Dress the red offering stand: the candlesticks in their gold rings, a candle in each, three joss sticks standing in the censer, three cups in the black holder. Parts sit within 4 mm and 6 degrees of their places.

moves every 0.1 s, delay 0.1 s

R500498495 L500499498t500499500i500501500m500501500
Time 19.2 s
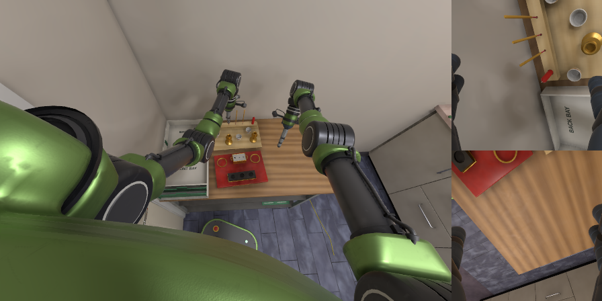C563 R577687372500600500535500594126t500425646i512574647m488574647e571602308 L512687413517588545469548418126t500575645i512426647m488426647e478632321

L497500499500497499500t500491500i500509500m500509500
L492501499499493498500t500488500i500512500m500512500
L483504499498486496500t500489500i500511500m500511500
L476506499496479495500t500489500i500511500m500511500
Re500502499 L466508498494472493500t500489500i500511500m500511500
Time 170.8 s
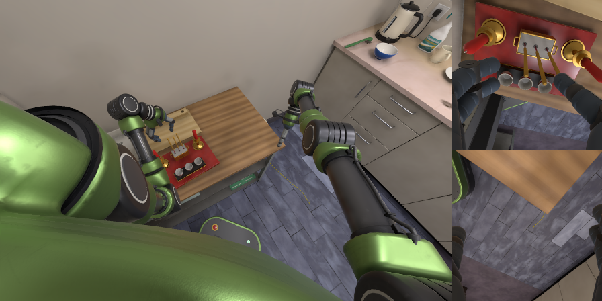C563 R577687372500600500535500594126t500425646i512574647m488574647e572601308 L432665357500600500575500566055t500537645i512465646m488464646e449655278

L509500484
L513503478
L513506478
L510512483
L506516490
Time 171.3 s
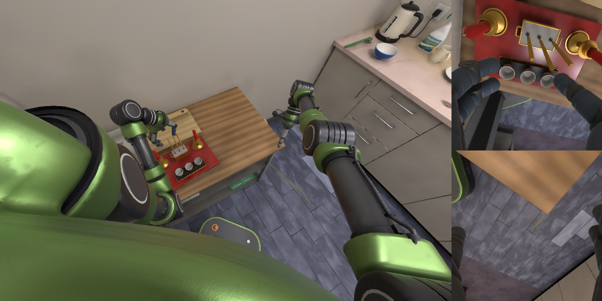C563 R577687372500600500535500594126t500425646i512574647m488574647e572601308 L436667351500600500575500566055t500537645i512465646m488464646e451656273

L503517495
L501514498
L499509499
L497504501
L495501502
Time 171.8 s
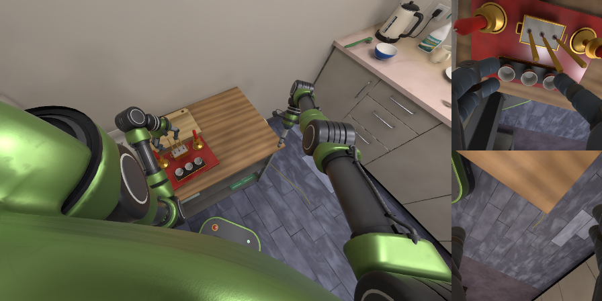C563 R577687372500600500535500594126t500425646i512574647m488574647e572601308 L437672350500600500575500566055t500537645i512465646m488464646e453657267

L494499502
L494499502
L494499502
L495499501
L496499501
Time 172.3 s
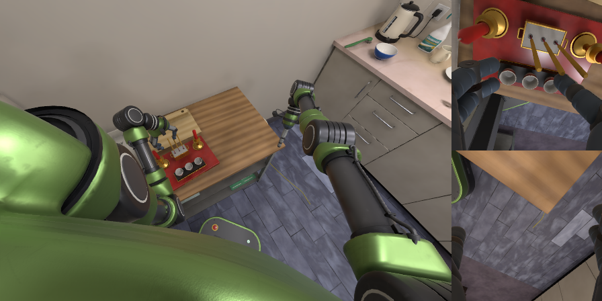C563 R577687372500600500535500594126t500425646i512574647m488574647e572601308 L434673351500600500575500566055t500537645i512465646m488464646e453657269

hold
hold
L502496498
L504493497
L504487497
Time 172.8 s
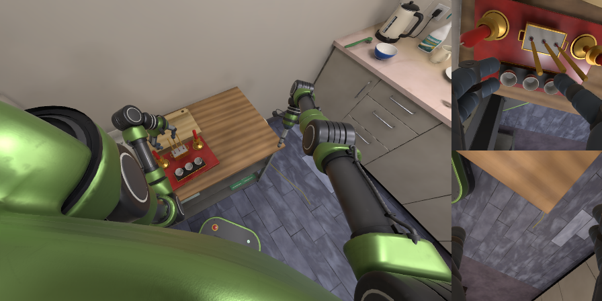C563 R577687372500600500535500594126t500425646i512574647m488574647e572601308 L434672351500600500575500566055t500537645i512465646m488464646e452657270

L503483497
L501481498
L500483499
L499488499
hold
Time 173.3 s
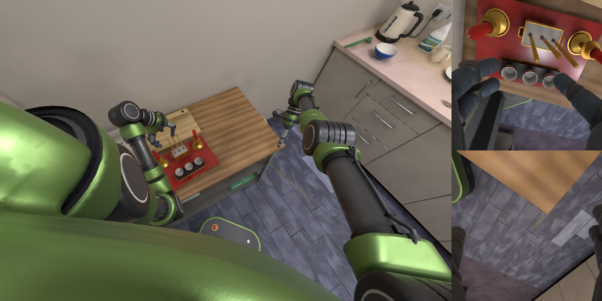C563 R577687372500600500535500594126t500425646i512574647m488574647e572601308 L434666351500600500575500566055t500537645i512465646m488464646e451656272

hold
hold
hold
L495499505500501500500
L489499511
L485501516
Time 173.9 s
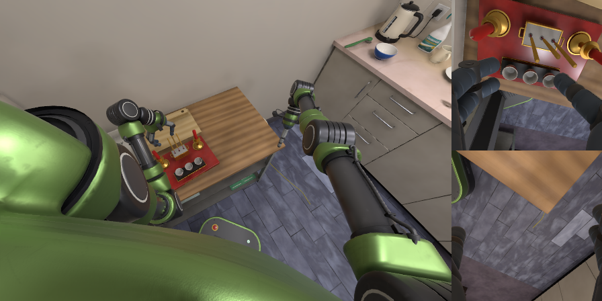C563 R577687372500600500535500594126t500425646i512574647m488574647e571601309 L433665352500600500575500566055t500537645i512465646m488464646e450656274

L485504517
L489510513
L494515507
L498517501
L500516498
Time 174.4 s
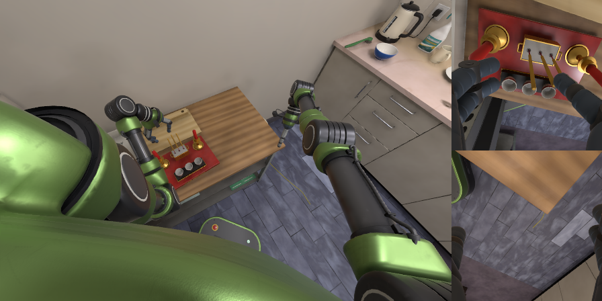C563 R577687372500600500535500594126t500425646i512574647m488574647e572601308 L429669357500600500575500566055t500537645i512465646m488464646e448655278

L501511497
L502506496
L503502496
L503500495
L503499495
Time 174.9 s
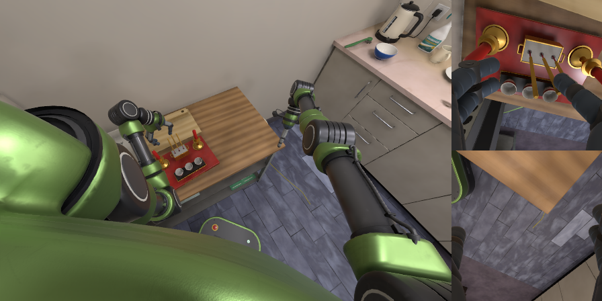C563 R577687372500600500535500594126t500425646i512574647m488574647e572601308 L429673357500600500575500566055t500537645i512465646m488464646e449656276

L503499495
L503499495
L503499495
L503499496
L503499496
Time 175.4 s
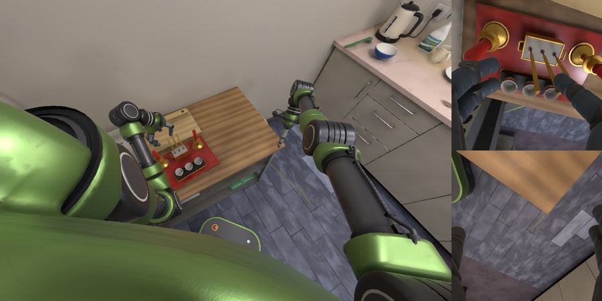C563 R577687372500600500535500594126t500425646i512574647m488574647e572601308 L430673355500600500575500566055t500537645i512465646m488464646e450656274

L502499496
L502499496
hold
L501499497
hold
